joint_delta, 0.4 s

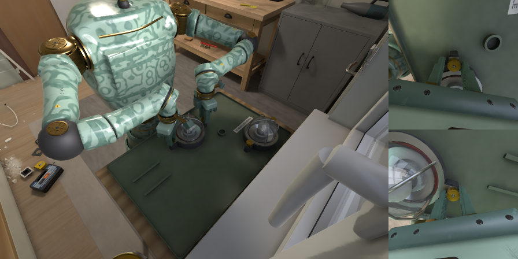R joints 91 30 -98 122 109 -100 97, 365 -83 58, 0 0 -100, 47 -88 0, 24. L joints 85 32 -91 122 110 -108 -164, 373 97 59, 0 0 -100, 94 -33 0, 33. Torso joints 306. Base. Camera 758 -354 649, -47 47 -75, 71 70 0

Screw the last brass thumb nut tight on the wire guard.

R501500500500500500502488 L522498475499496528704500 B500500500
